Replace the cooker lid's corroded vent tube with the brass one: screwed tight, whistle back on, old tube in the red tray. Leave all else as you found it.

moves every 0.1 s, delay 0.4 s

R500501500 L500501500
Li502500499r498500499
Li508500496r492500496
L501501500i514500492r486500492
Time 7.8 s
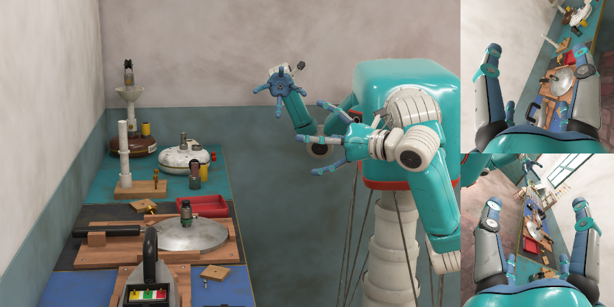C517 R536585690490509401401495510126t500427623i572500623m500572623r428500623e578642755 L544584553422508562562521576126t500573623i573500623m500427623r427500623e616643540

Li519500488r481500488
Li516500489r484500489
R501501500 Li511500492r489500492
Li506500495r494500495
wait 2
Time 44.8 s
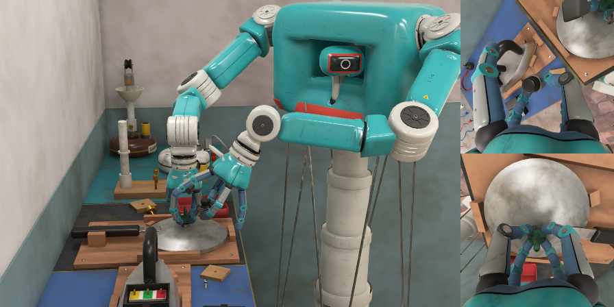C517 R470639578500600500413500550022t500482622i517500623m500516623r482500623e477577650 L487617534448585495491500600022t500516623i575500622m500481623r425500622e587576535

R500500501500445500500
R500500501500444499500
R500500501500444500500
R500500501500444500500t500526482i463500469m500464470r537500469e495490498
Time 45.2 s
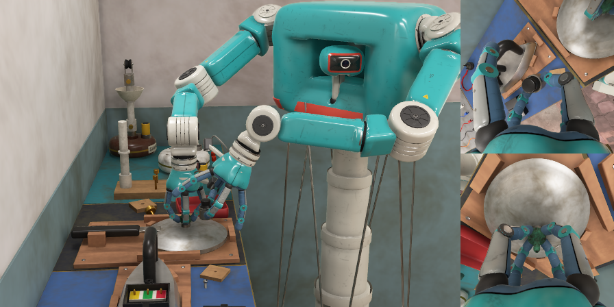C517 R471639578500600500403500477020t500482621i517500622m500516622r483500622e475574650 L487617534448585495491500600022t500516623i575500622m500481623r425500622e587576535

R500500501500445500500t500527481i462500468m500463468r538500468
R500500501500445500500t500528480i461500466m500462466r539500466
R500500501500445500500
R500500501500444500500
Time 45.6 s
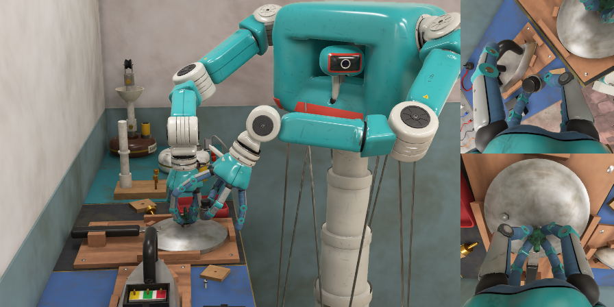C517 R471639578500600499452499412020t500483621i517500622m500516622r483500622e474572649 L487617534448585495491500600022t500516623i575500622m500481623r425500622e587576535

R500500501500444500500
R500500501500444501500
R499500501500444501500e496491498
R499500501500445500500
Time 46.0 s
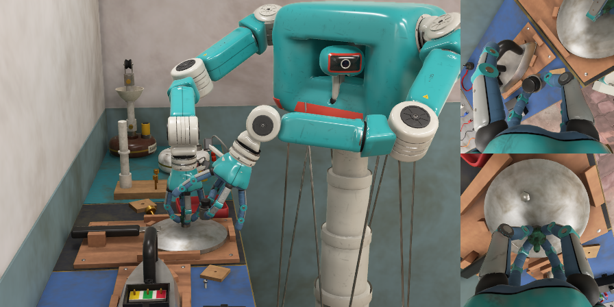C517 R471639578500600500532500405020t500483621i517500622m500516622r483500622e472569649 L487617534448585495491500600022t500516623i575500622m500481623r425500622e587576535

R499500501500445500500
R499500501500444500500
R499500501500444500500
R499500501500445501500
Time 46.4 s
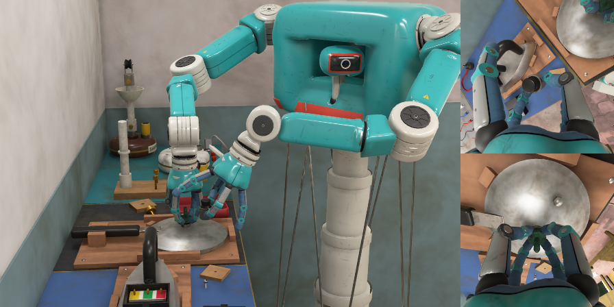C517 R471639578500600500592500461020t500483621i517500622m500516622r483500622e471566648 L487617534448585495491500600022t500516623i575500622m500481623r425500622e587576535

R498499501500445501500
R498499501500446500500t500522486i468500476m500468476r532500476e498493498
R498500500500453500500t500508496i487500494m500487494r513500494
R499500500500463501500t500499500i501500500m500501500r499500500
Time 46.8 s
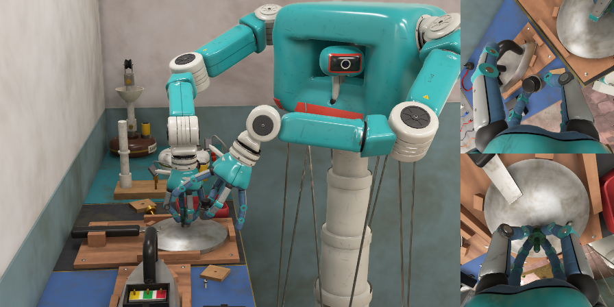C517 R471639578500600500591500542020t500483621i517500622m500516622r483500622e471565648 L487617534448585495491500600022t500516623i575500622m500481623r425500622e587576535

R499500500500478501500t500498500i502500500m500502500r498500500
R499500500500493500500t500497500i503500500m500503500r498500500
R499500500500512500500r499500500
R500500501499529500500i502500500r499500499
